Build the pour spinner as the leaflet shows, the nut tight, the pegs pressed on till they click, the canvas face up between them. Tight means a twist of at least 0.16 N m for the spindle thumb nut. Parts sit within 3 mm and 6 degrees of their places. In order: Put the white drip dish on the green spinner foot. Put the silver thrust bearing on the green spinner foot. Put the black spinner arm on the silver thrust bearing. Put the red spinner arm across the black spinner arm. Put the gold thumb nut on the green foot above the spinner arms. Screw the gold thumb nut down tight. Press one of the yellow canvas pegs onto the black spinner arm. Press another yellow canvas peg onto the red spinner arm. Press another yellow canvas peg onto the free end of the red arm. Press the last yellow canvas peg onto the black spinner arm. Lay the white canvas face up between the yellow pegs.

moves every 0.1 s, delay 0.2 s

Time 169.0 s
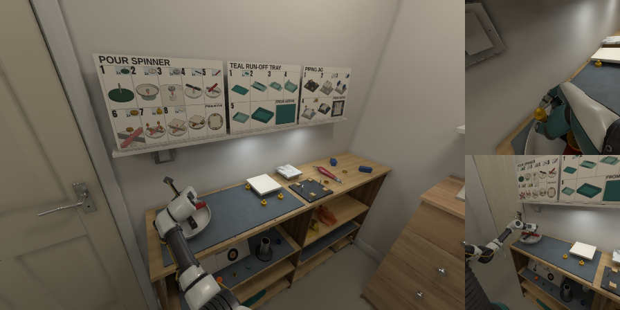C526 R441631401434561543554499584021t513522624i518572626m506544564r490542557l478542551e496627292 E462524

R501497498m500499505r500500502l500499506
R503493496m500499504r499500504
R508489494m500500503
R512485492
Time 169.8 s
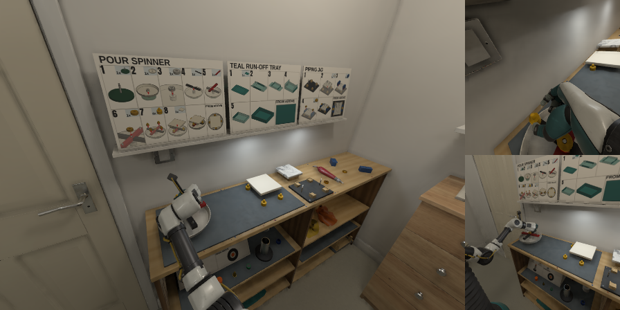C526 R450625399435561545556499583025t514519624i515574626m506544574r490541565l478539559e500630292 E462524

R557495511501510501500
R557498511501511500500
R557499511501511500500
R557501511500511500500
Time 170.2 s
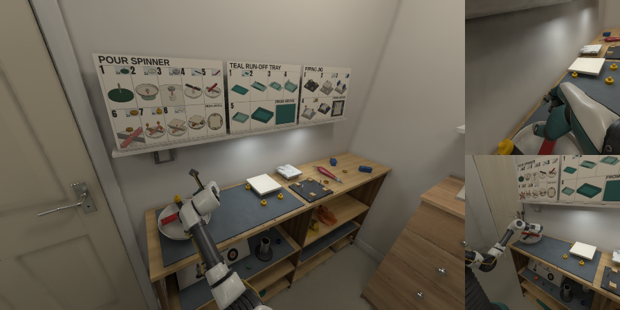C526 R469623403439560552565499576025t514519624i515574626m506544574r490540566l478539559e510632294 E462524

R556502511500511501500
R557504511500512501500
R557505511501512500500
R557506511501511500500
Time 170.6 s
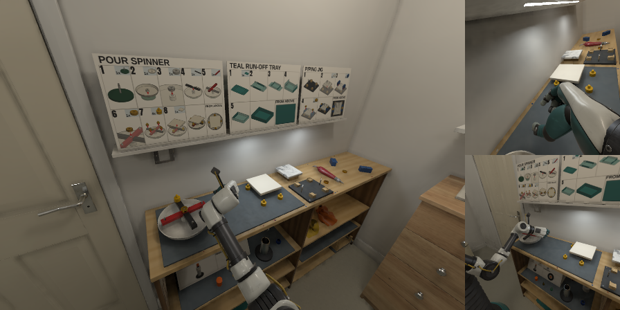C526 R491624408447560560575499566025t514519624i515574626m506544574r490540566l478539559e527634298 E462524

R556507511501511500500
R556508511501511501500
R555509511501512501500
R556510511500511500500
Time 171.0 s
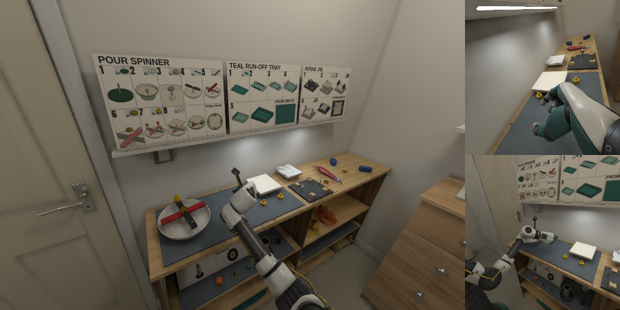C526 R516628414457559569585499553025t514519624i515574626m506544574r490540566l478539559e548631301 E462524

R555511511500511500500
R555513511500511500500
R554515511501511500500
R554516511501510500500
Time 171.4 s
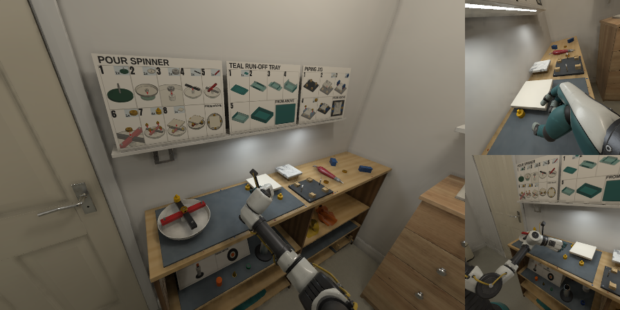C526 R535632419466558574591500541025t514519624i515574626m506544574r490540566l478539559e559627302 E462524

R551516510501509500500
R545515509500508501500
R537514507500507500500
R527511505500505500500
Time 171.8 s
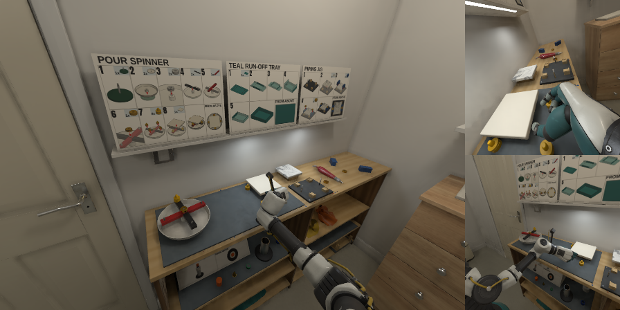C526 R556639424476557578596500530025t514519624i515574626m506544574r490540566l478539559e568622302 E462524

R516507503
R507502500
hold
R500498498500501500500
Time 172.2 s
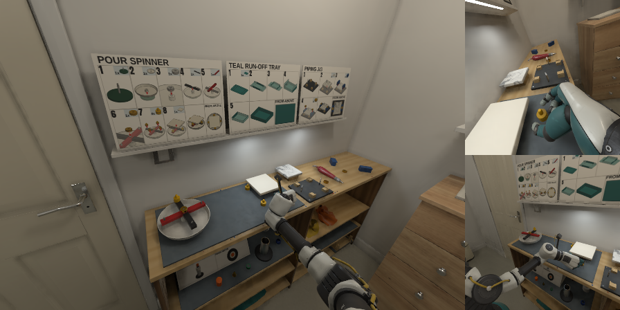C526 R566644426480557579597500524025t514519624i515574626m506544574r490540566l478539559e569620303 E462524

hold
hold
R503506502496500499500
R506514506493500498500
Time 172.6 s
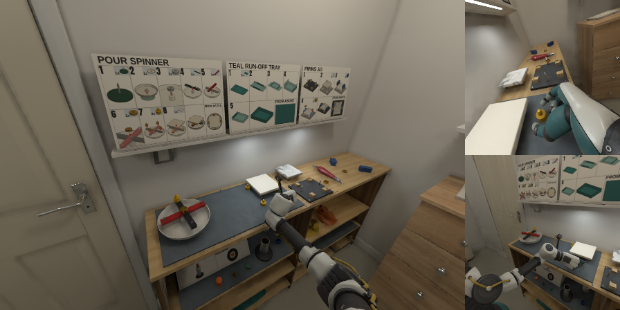C526 R566644426480557580597501524025t514519624i515574626m506544574r490540566l478539559e569620303 E462524

R505516507493500498500
R502512506496500498500
R500507504
R499503502
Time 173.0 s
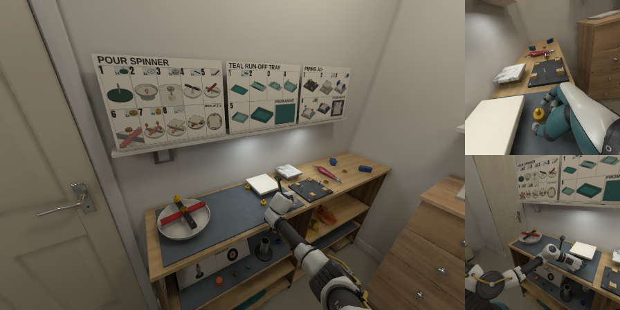C526 R568649428482563575597500523025t514519624i515574626m506544574r490540566l478539559e565620306 E462524

R499500500
hold
hold
hold
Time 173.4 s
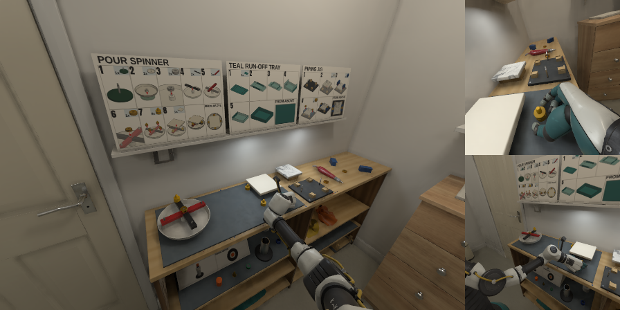C526 R567651429482564575597500524025t514519624i515574626m506544574r490540566l478539559e562621307 E462524

Rt501504501i500494500
hold
Rt501505500i500494500
Rt500505500i500494500
Rt500505500i500494500
Rt500504500i500494500
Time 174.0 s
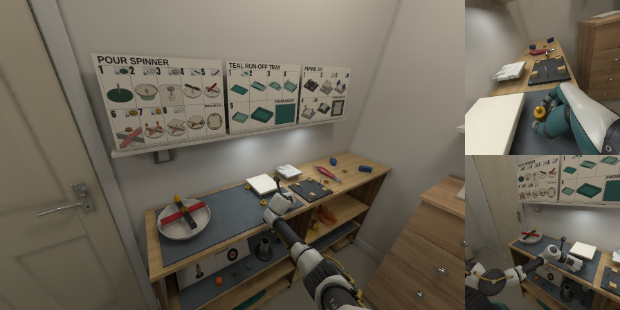C526 R567651429482564575597500524019t515523625i515569626m507544574r490540566l478539559e562621307 E462524

Rt500501499i500497499
R500498499t500510498i501490497m500500499r500500499l501500499
Rt501518495i503482494m500500497r500500497l501500497
Rt502524493i504478492
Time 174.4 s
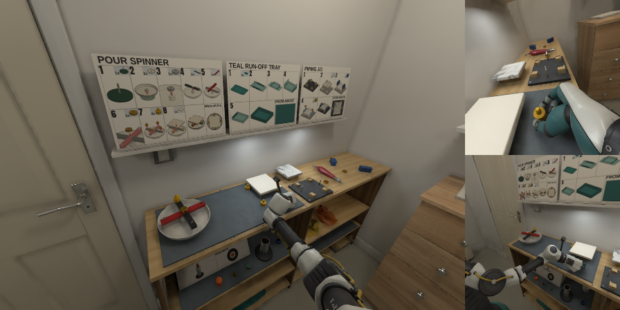C526 R567651429482564575597500524014t515525625i515565626m507544574r490540566l478539559e562621307 E462524

R500495498m500500497r500500497
R500491498t503524492i503478491m500500497r500500497l501501497
R495484496500498500500m500500497
R486478493500494500500m500500497r500500497
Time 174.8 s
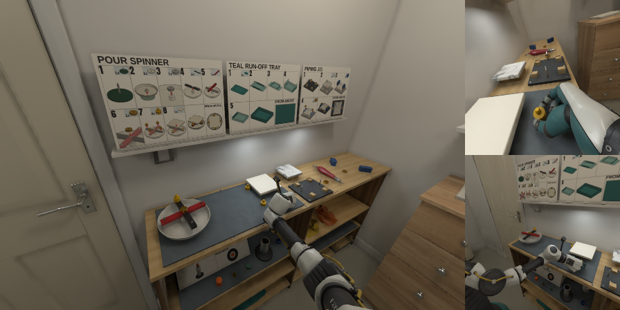C526 R568651429482564575597500524012t515527624i517563626m507544571r490540563l479539556e563620307 E462524

R473474488500488500500i503478492m500500497r500501497l500500498
R461474482500483500500
R453474479500478500500m500500497r500501497l500500498
R450477477500476500500
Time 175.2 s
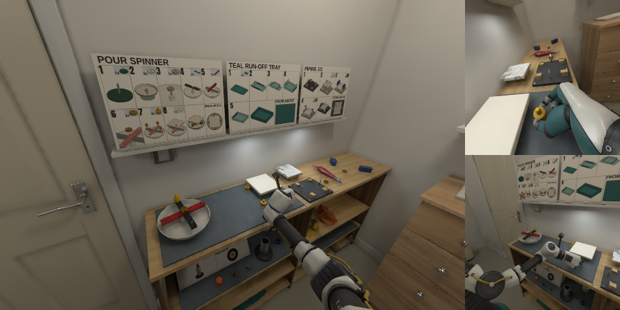C526 R562644427477564573595500531012t515527624i516563625m507544568r490540560l479540554e567620305 E462524

R449478478500474500500i503477491m500500497r500501498l500501499
R448480478500473500500
R448480479500472500500
R447481478500471500500m500501499r500502499l500501499
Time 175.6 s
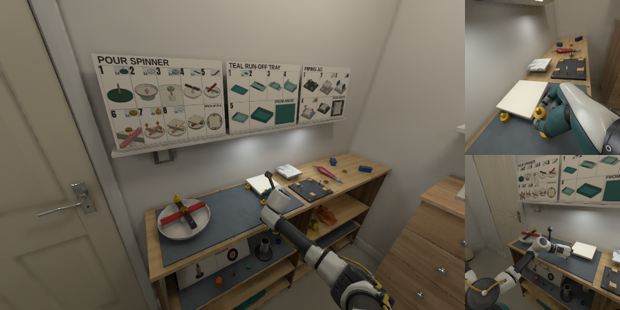C526 R541635418454564561579499561011t515527624i516564626m507544564r490541557l478540552e579616300 E462524

R446482479500471500500
R445483478500471500500
R445483479500471501500
R445485479500470500500
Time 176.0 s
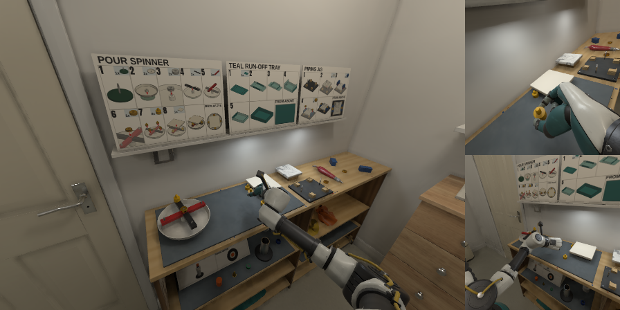C526 R523630410437564543556499583012t515527624i516564626m507545563r490543556l478542551e581613300 E462524

R445486480500470500500
R444488480500470500500
R443489480500471500500t504523493
R443490479500471500500
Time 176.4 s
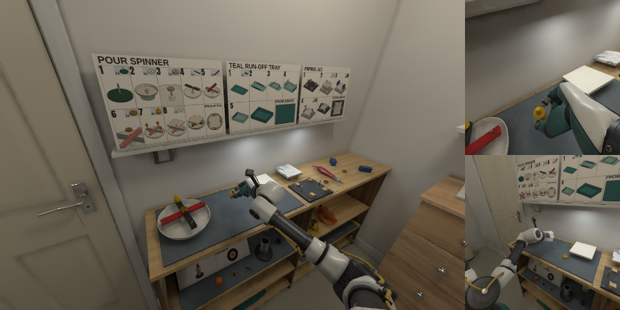C526 R501625401425565516521499598012t515527624i516564626m507545563r490543556l478542551e576615303 E462524

R442491479500470500500
R442493479500470500500
R441496478500471500500
R442498478500472500500
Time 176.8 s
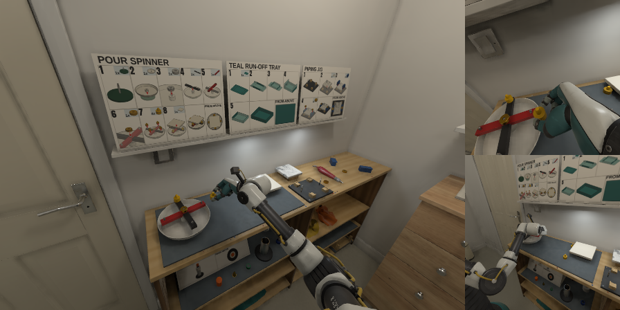C526 R480622392425565487482500598012t516527624i516564625m507545563r490543556l478542551e560620309 E462524

R442501478500472500500
R442504478500473500500
R445508478500476500500
R452510480500479500500
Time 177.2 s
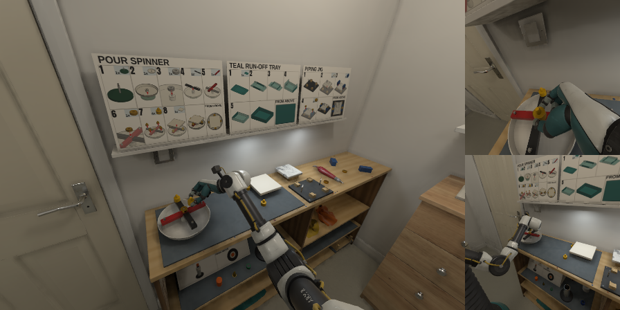C526 R455622382437564456443500582012t516527624i516564625m507545563r490543556l478542551e530619316 E462524

R462510484501484500500
R472509488501489500500
R483506492501494500500
R492502495500497500500
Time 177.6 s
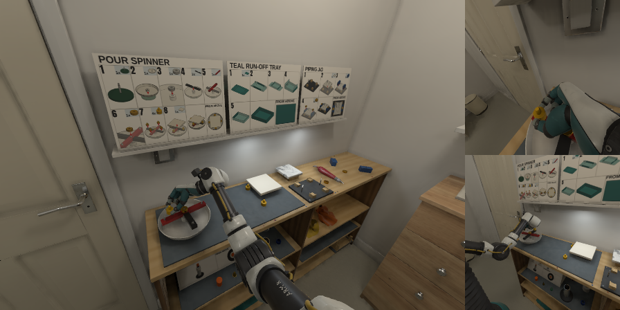C526 R440626375450564442424500565012t516527624i516564625m507545563r490543556l478542551e516615317 E462524

hold
hold
hold
R500500499t504524492i503477491
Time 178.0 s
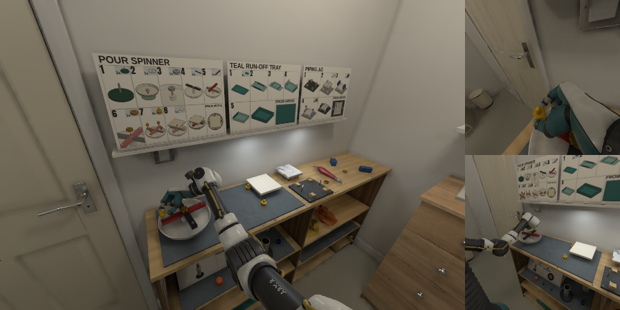C526 R436628373453564439421500561012t516527624i516564625m507545563r490543556l478542551e511613317 E462524

R500502499
R500503499500500499500
R499503499
R499502499
R500502498
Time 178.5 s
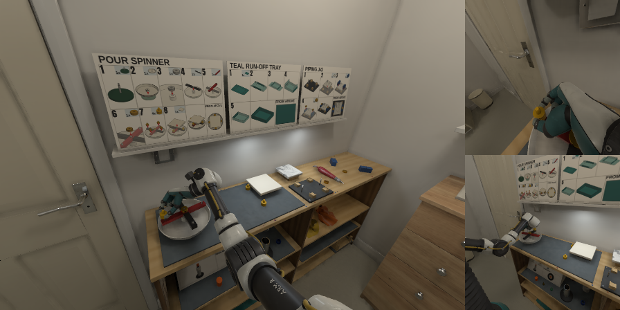C526 R436629373453564439421500561012t517527624i517564626m507545563r490543556l478542551e511613317 E462524

R500502498501500499500
R500502497502500498500
R500501498503500497500
hold
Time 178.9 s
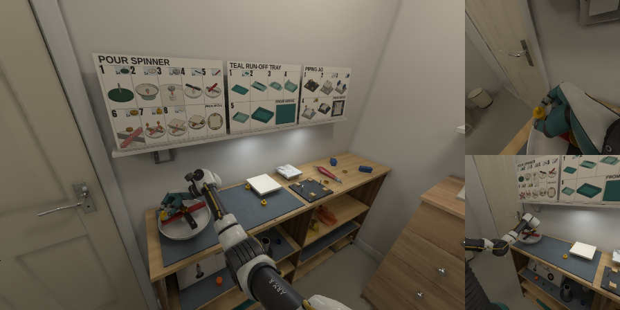C526 R435631373454565439421501561012t518527624i517564626m507545563r490543556l478542551e511613317 E462524

R499500499502500498500
R498501499501500498500t501524492i502476491
R499502499t500518495i501483494
R500502498t499511497i501489497
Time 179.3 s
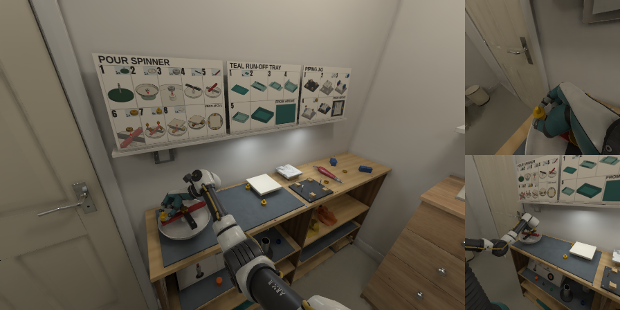C526 R435632374456568441421501561012t518527624i517563625m507545563r490543556l478542551e510613316 E462524

hold
Rt499514496i502486496
Rt499516496i503483495
Rt499518495i503481494
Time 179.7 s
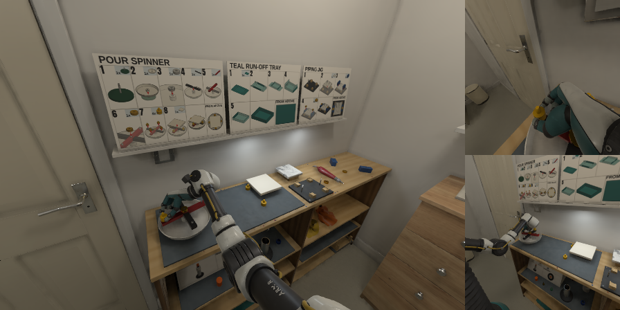C526 R435632374457568441421502561012t518527624i515564626m507545563r490543556l478542551e510613316 E462524

Rt499520494i504479493
R500502498501500500500t499524492i504476490
R501504498502500501500
R501507498502500502500
